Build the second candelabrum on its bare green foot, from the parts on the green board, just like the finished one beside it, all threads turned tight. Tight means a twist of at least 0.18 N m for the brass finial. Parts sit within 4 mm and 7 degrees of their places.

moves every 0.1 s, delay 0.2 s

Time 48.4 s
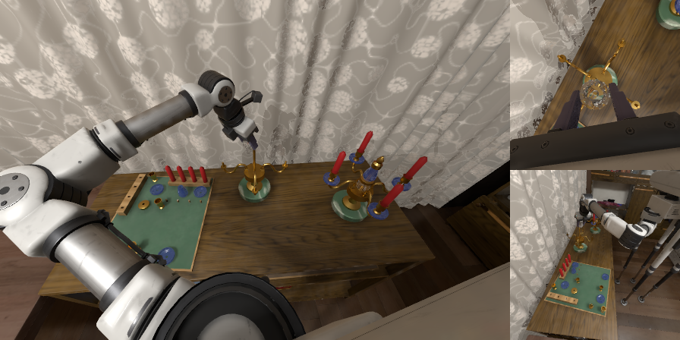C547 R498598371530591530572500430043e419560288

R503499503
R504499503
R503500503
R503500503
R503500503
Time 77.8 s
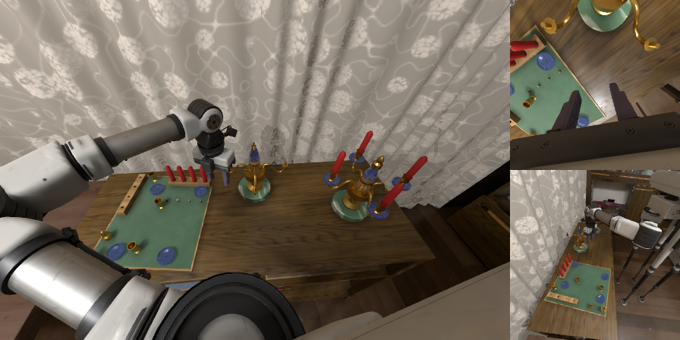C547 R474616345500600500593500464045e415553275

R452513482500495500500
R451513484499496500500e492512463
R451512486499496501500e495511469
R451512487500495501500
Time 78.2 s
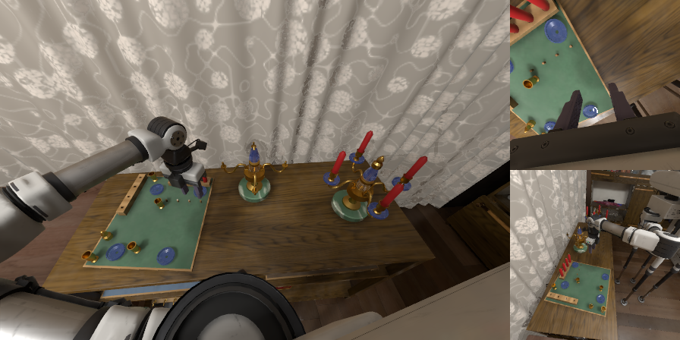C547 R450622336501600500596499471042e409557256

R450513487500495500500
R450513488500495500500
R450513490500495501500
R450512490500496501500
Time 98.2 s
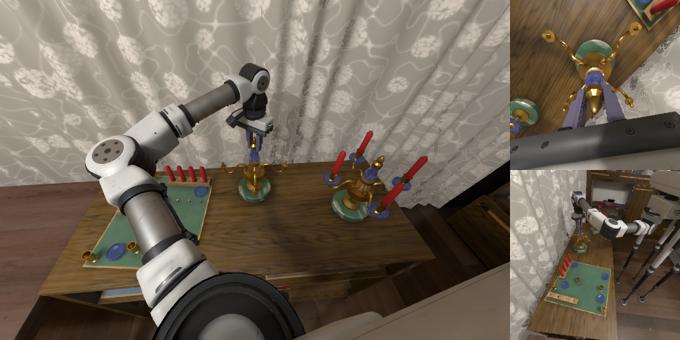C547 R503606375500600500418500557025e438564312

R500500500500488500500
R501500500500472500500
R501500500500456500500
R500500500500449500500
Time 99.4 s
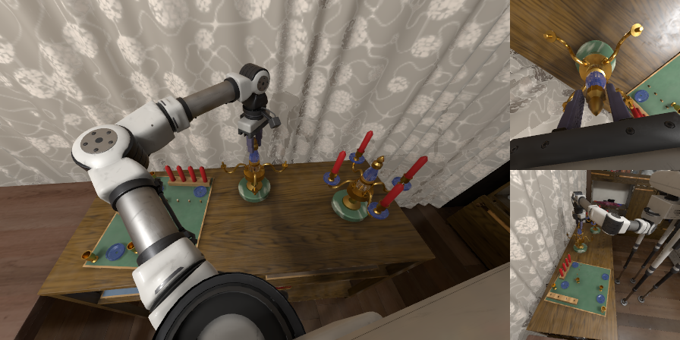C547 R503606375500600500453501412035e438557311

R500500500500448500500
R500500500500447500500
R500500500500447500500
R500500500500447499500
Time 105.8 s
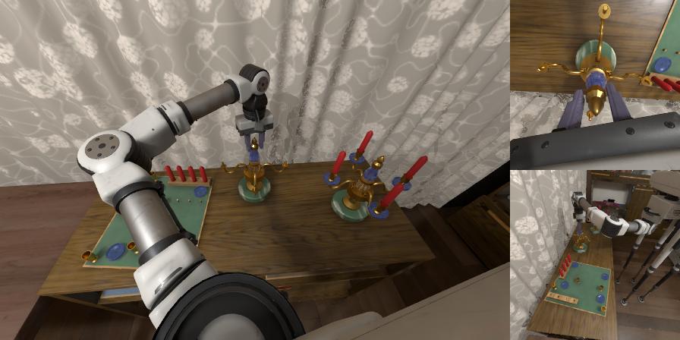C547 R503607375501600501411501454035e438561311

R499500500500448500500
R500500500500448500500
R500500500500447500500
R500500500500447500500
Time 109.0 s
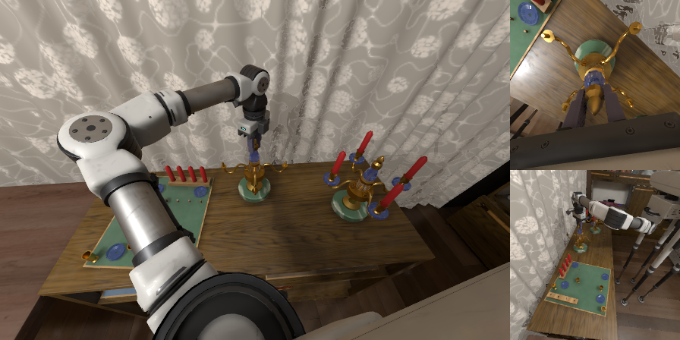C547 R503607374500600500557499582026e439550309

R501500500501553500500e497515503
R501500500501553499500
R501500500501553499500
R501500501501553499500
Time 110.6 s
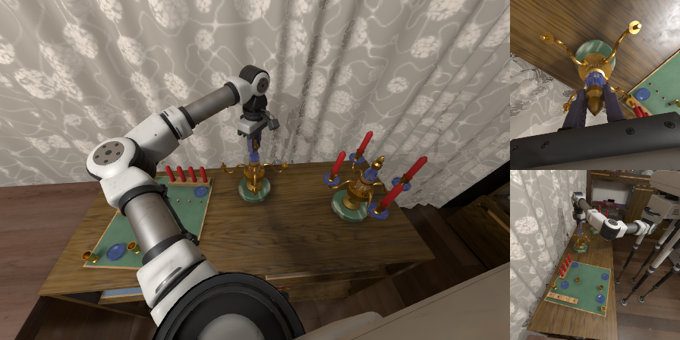C547 R502607374500600501433500426025e438565312

R501500500500553500500
R501500500500553500500
R501500500500553500500
R501500500500550500500
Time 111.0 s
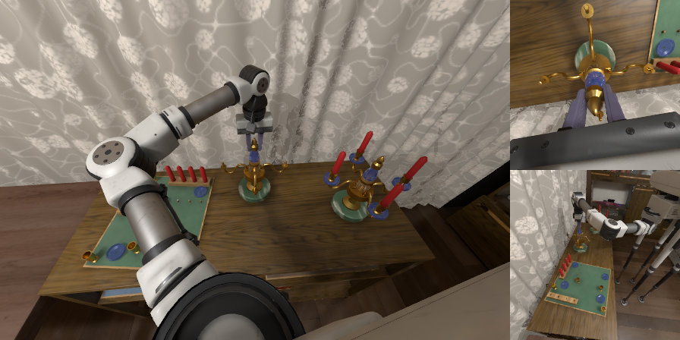C547 R502607374500600500401500486025e438565312

R501500500500535500500
R501500500500518500500
R501500500500507500500
hold
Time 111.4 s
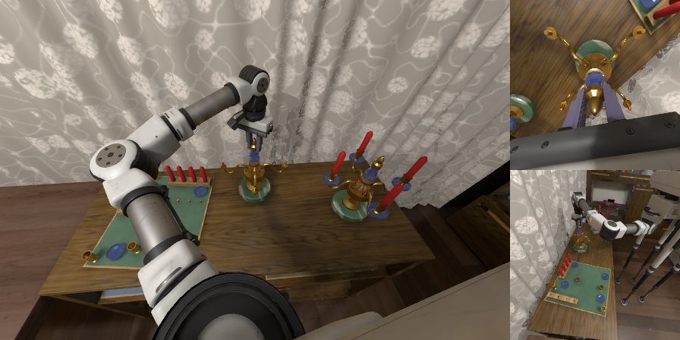C547 R502607374500600500416500554025e438567313

hold
R501500500500496500511
R501500500500488500500
R501500500500471500500
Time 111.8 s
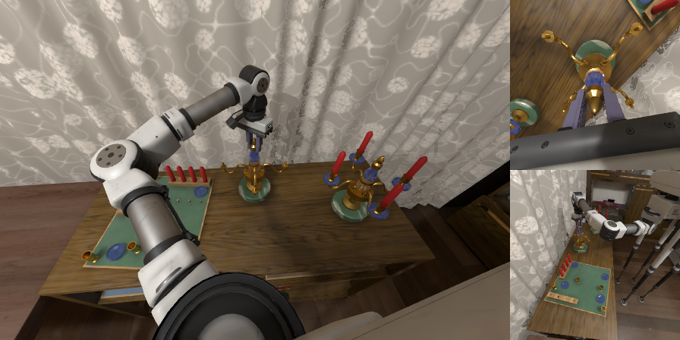C547 R502607374500600500418500557025e438567313

R501500500500455500500
R500500500500448500500
R499500500500447499500
R500500500500447499500
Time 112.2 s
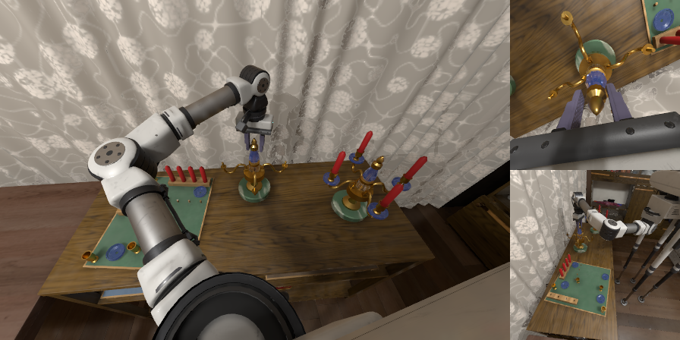C547 R503607375500600500401500511036e438566312

R500500500500446500500
R500500500499446500500
R500500500499447500500
R499500500500447500500
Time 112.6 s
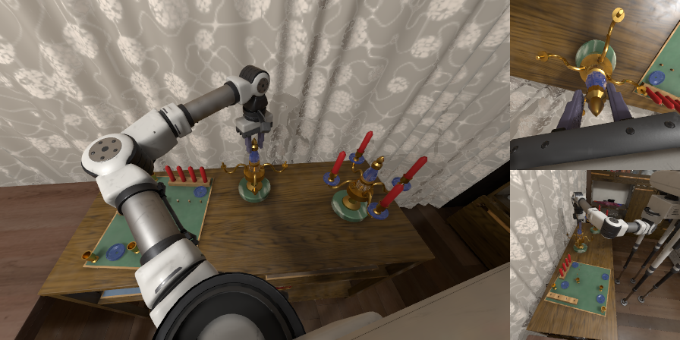C547 R503607375500600501423501436036e438563312

R500500500500447500500
R500500500500447500500
R500500500500447500500
R500500500500447500500
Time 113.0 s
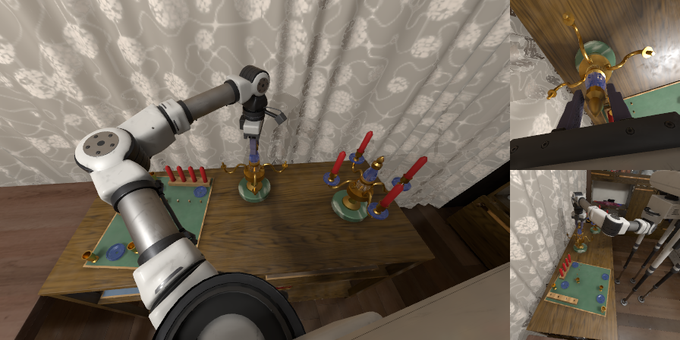C547 R503607375500600500483501402036e438559311

R500500500500447499500e500494498
R500500500500446500500
R500500500500446500500
R500499500500447500500
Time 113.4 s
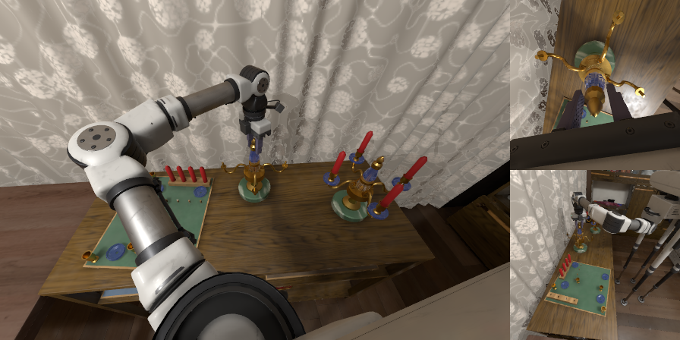C547 R503608375501600501566500425036e438555310

R499500500500447500500
R500500500500447500500
R500500500500447500500
R500500500500447499500e500502501
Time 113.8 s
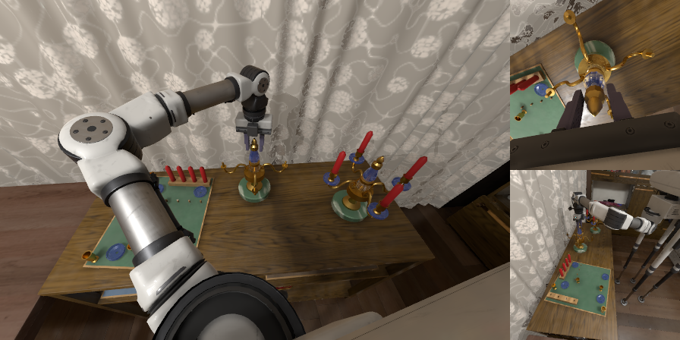C547 R502607375500600501599500486036e439550309

R500500500500450499500e498507501
R500501500499465500500
R500499500500482500464
R501499500500497500500
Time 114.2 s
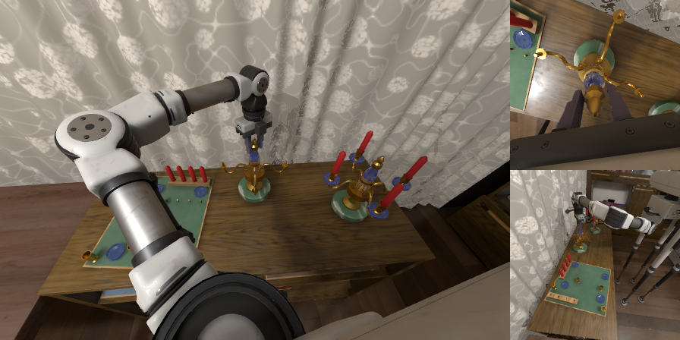C547 R503607375501600501576499565036e439549308

R500500500500509500500
R500501500500528500500
R500501501500544500500
R500501501501552500500
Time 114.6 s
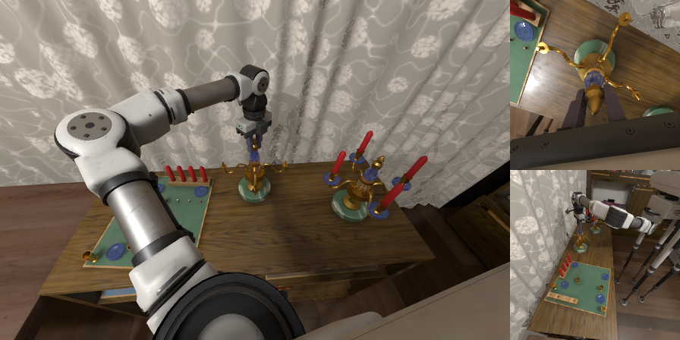C547 R503607374500600500577499563027e439549308

R500501501501553500500
R501501501500553500500
R501501501500553500500
R501501501500554500500
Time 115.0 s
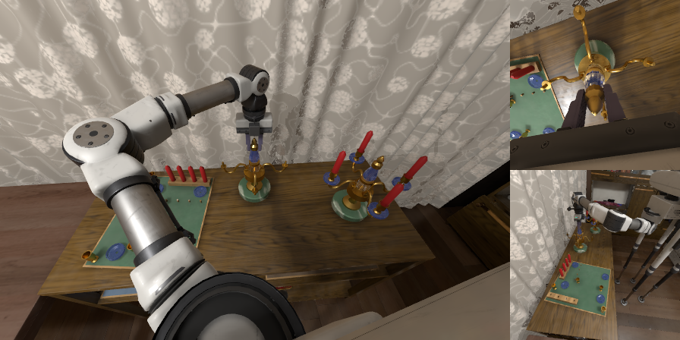C547 R502607374500600500600500492027e438553309

R501501501501554500500
R501501501501553499500
R501501501500550499500
R501501501500538500500
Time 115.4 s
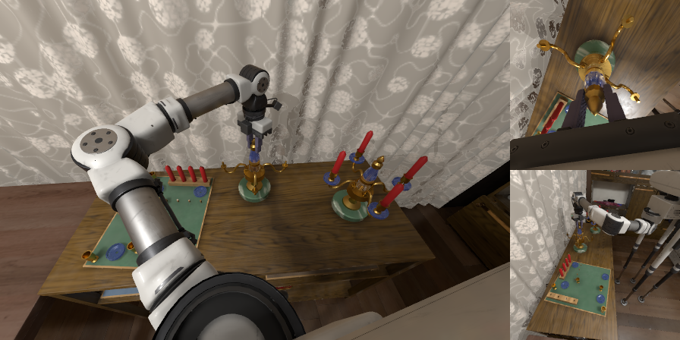C547 R502607374500600500571500430027e438557310

R501501501500526500500
R501500501500519500500
R502500500500518500500
R502500500500518500500
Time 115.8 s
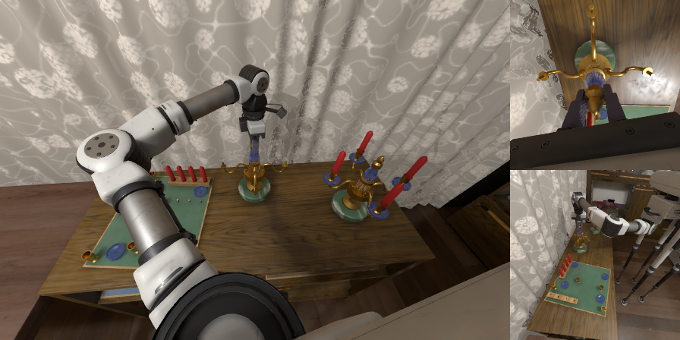C547 R502607375500600500521500402027e438560311

R502500500500518500500
R501500500500521500500
R501500500500525500500
R501500500500526500500
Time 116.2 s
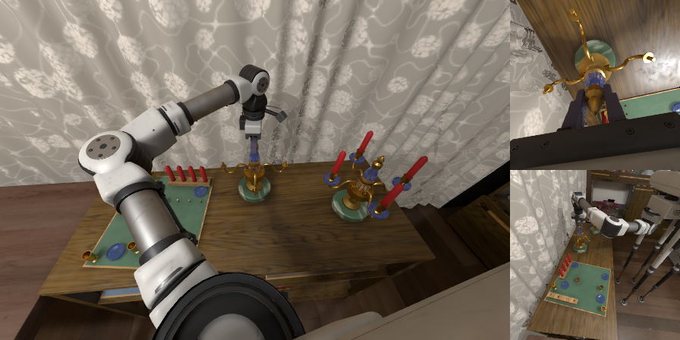C547 R502607374500600500490500400027e438561311

R502500500500526500500
R502500500500527500500
R502500500500527499500
R501500500500527499500
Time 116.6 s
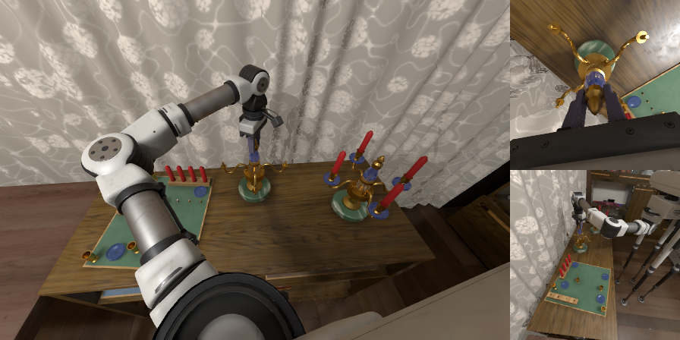C547 R502607375500600500458500409027e438562312

R501500500500527500500
R502500500501526500500
R502500500501526500500
R501500500500527499500
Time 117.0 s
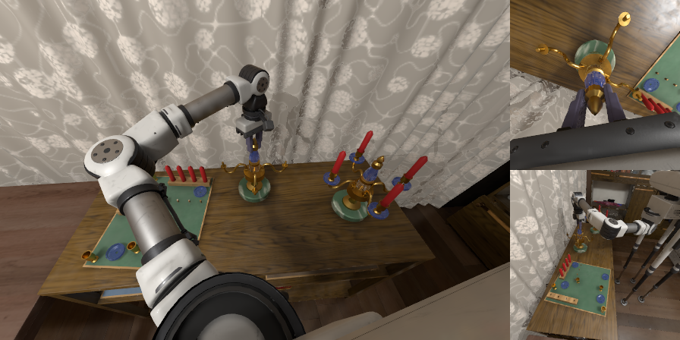C547 R502607375500600500425500433027e438564312

R501500500500526499500
R500500500500490500500
hold
hold
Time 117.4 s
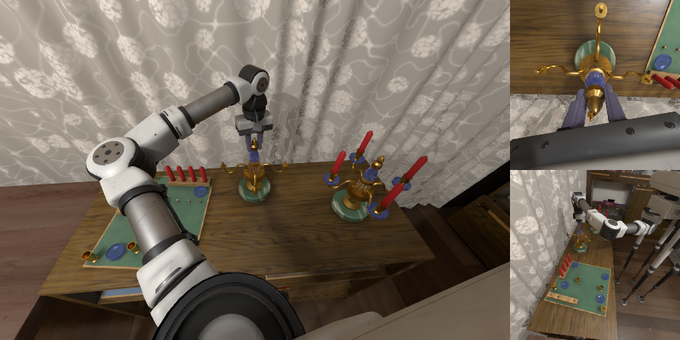C547 R502607375500600500406500465027e438565312

hold
R500500500500500500500
R500500500500503500500
R500500500500510500500
R500500500500515500500
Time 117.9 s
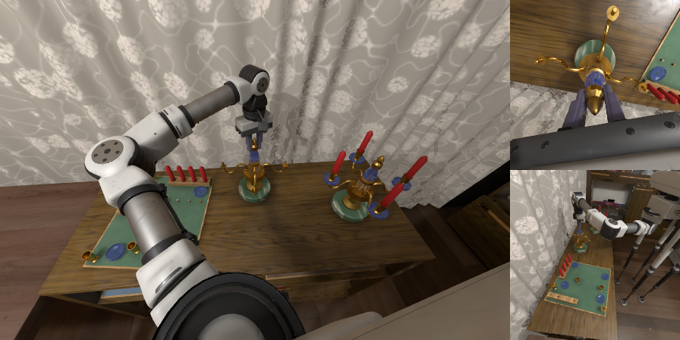C547 R502607375500600500414500450026e438564312

R500500500500514500500
R500500500500510500500
R500500500500506500500
hold
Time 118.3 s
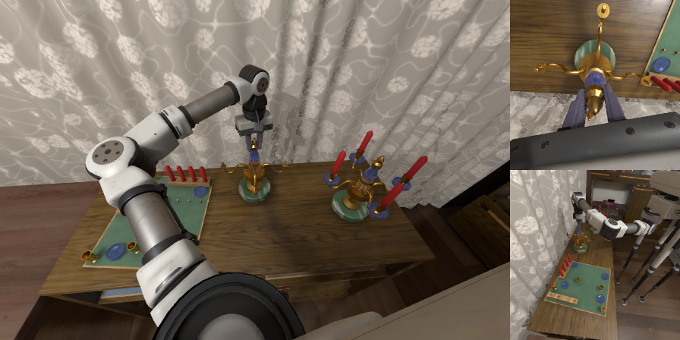C547 R502607375500600500407500464026e438565312

hold
R500500500500502500516
hold
hold
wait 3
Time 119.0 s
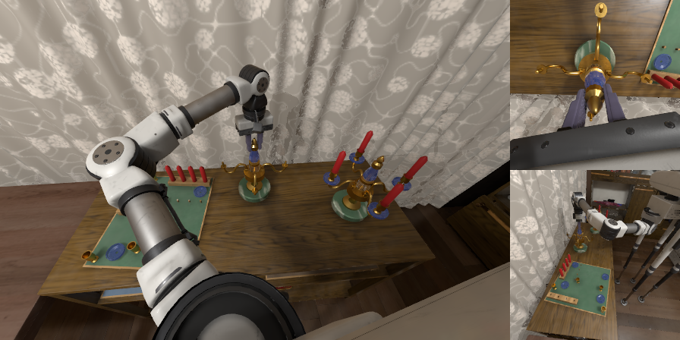C547 R502607375500600500406500466026e438565312

hold
hold
R500487500e501483497
R500473499e503470495
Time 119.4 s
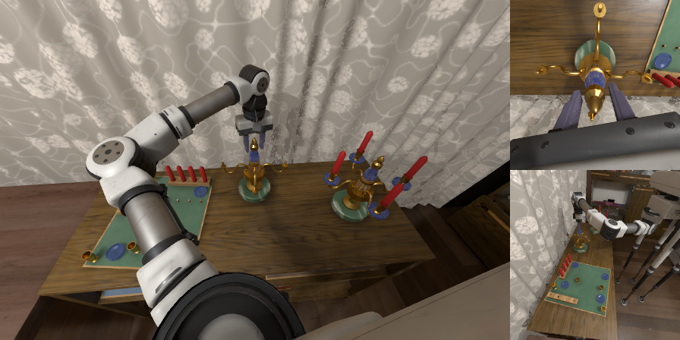C547 R502607375500600500405500468042e438565312

R498460497e503471494
R494455493e501477493
R483460484500499500500
R473471474
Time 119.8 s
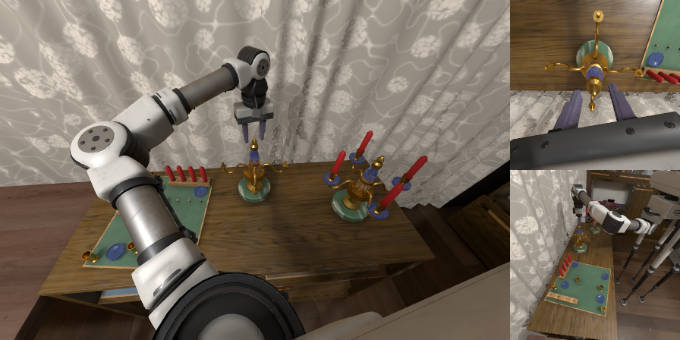C547 R502594374500600501405500468042e439556311

R467489468500498500500
R466506467e470497462
R469522469499498500500e472497460
R471531471499498500528
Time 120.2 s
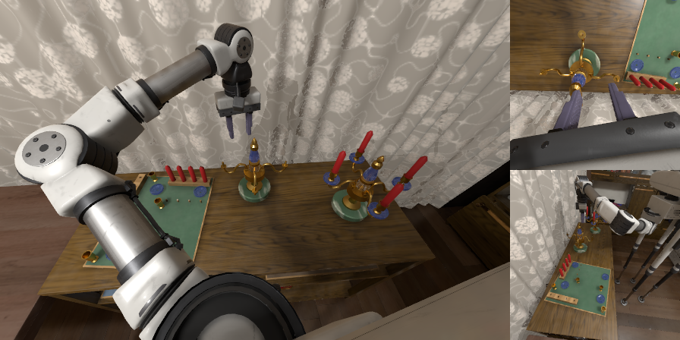C547 R490585362500600501406500466042e431550301

R472534472499498500500
R472535472
R472534472500499500500
R472534473500498500500
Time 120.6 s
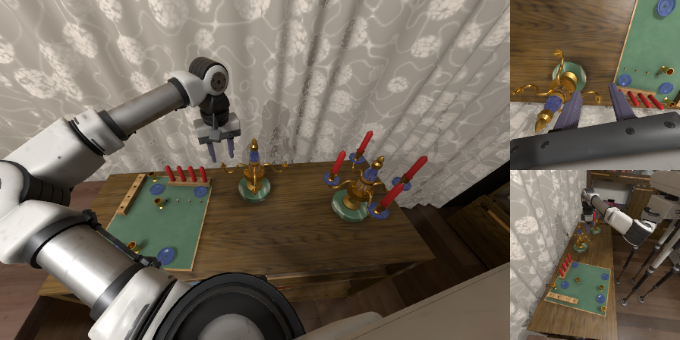C547 R477598350500600501407500463042e419554284

R472534472
R473534472500498500500
R473534473500498500500
R472534473499498500500
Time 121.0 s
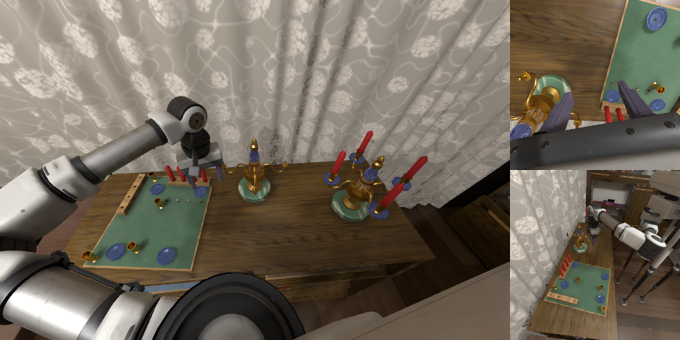C547 R464613338500600501408500461070e410563267

R472534472499498500500
R472534473
R473534473500499500500
R473534472500498500500
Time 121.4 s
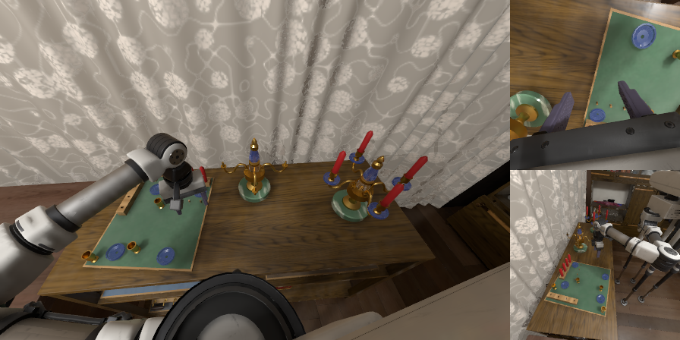C547 R452628326500600500409500458070e406572249

R472534473500498500500
R472533473500498500500
R472533473
R474532474500498501500
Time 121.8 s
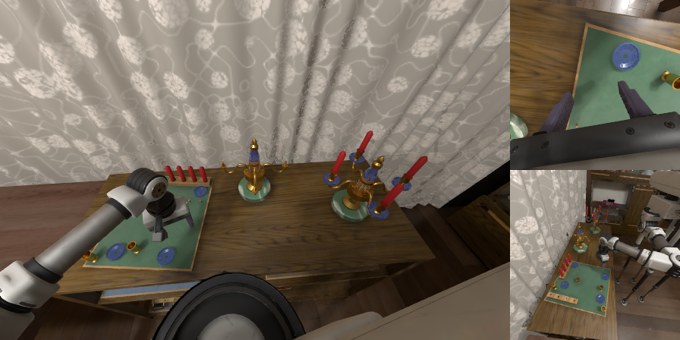C547 R440644314500600500410501456070e407580231

R479527478
R484519484500499500500
R491510492
hold
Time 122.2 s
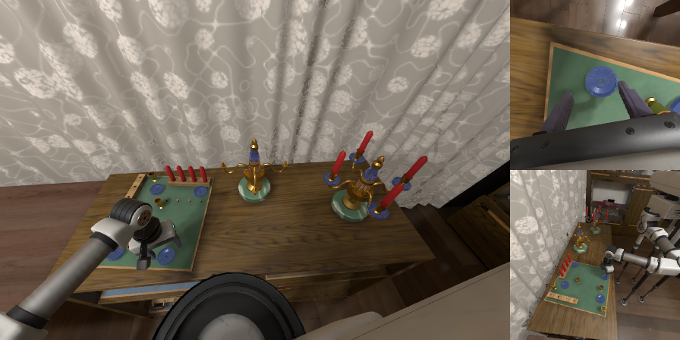C547 R429656304500600500411500454070e411585216

hold
hold
R500506500
R500512501
R500513501499500500500
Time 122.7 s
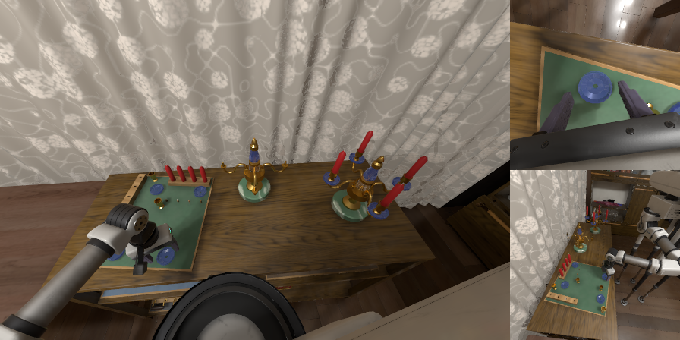C547 R428658303500600501411500454070e412586214

R500511500e500508502
R500506500
hold
hold
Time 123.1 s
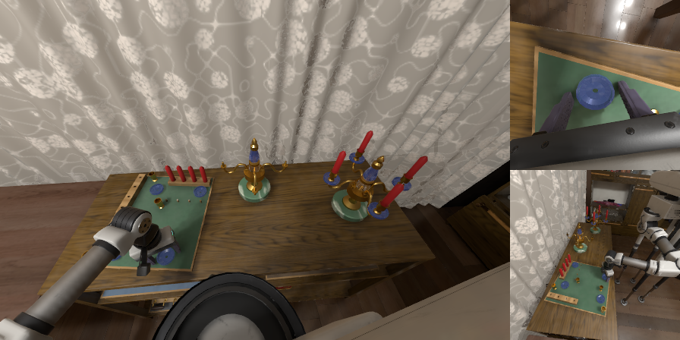C547 R428663303500600500411500454070e412588215

R500500500500500500495
hold
hold
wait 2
R500500500500500500495
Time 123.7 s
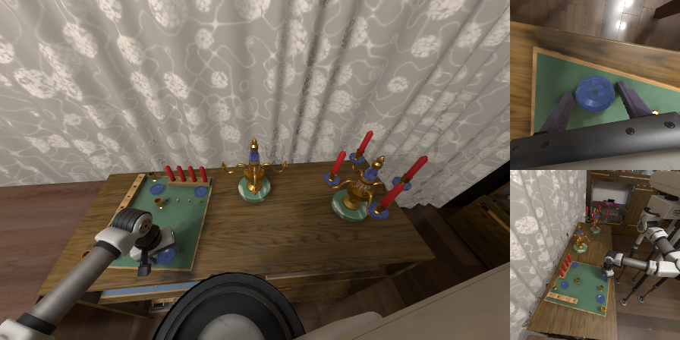C547 R428663303500600500411500454065e412589215

hold
R500500500500500500495
hold
R500500500500500500495
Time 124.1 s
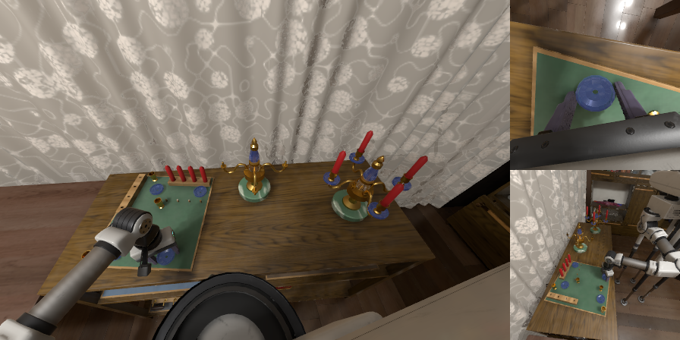C547 R428663303500600500411500454055e412589215

hold
R500500500500500500495
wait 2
R506490504
R514480509
R524473516501499500500
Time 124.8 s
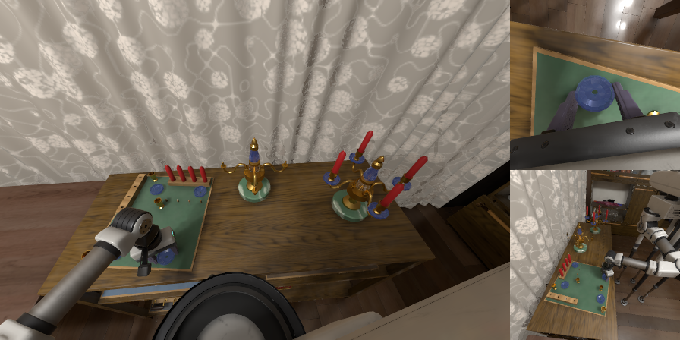C547 R428663303500600500411500454055e412589215

R532470521
R536469523e491493535
R536470523e492493539
R536470523500499500500e493491541
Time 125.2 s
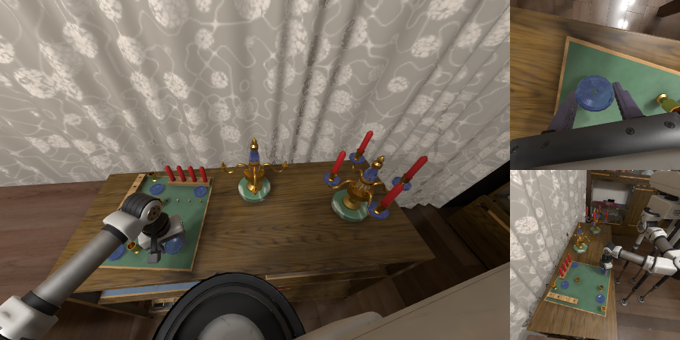C547 R438652309500600501412500453055e409585223

R536469523
R537469523501499500500
R537470523
R536469523
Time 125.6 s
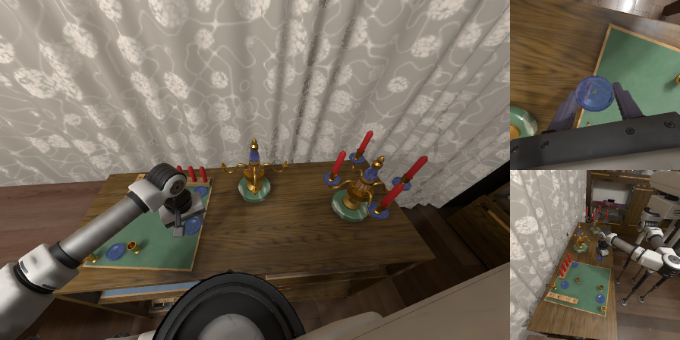C547 R454639319499600501412500452055e406580241

R535469524501499499500
R536469524
R536470523
R537472524
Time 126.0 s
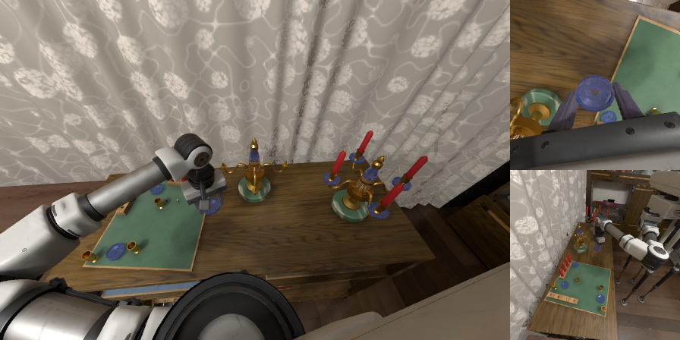C547 R470625329500600502413501451055e408573262

R538477525501499500500
R539495526
R538513525
R530518520
